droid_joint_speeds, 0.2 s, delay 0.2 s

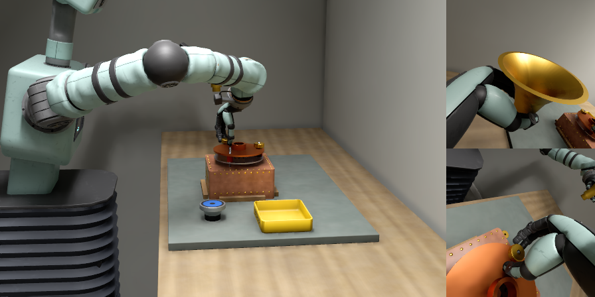R joints 114 59 -97 93 -55 70 93, 493 -79 981, -1 -1 -100, -31 95 -1, 30, tips 13 18 104, 20 61 105, 6 61 105. L joints 17 74 14 106 140 -57 51, 498 303 1078, 0 -95 -31, -100 0 0, 28, tips 14 -18 104, 19 -58 105, 5 -59 105. Torso joints 187. Base. Camera 349 -1661 1363, 8 97 -25, 100 -9 -1

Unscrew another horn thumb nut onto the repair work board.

[1.22, -0.15, -1.41, 0.62, -0.35, -1.45, 2.68, 0.64, -0.002, 0.011, 0.000, 0.000, -0.015, 0.000, 0.000, 0.000, 0.000, 0.01, 0.03, 0.02, 0.01, 0.01, 0.00, 0.02, 0.83, 0.000, 0.000, 0.000, 0.000, 0.000, 0.000, 0.000, 0.000, 0.000, -0.010, 0.000, 0.000, 0.00]
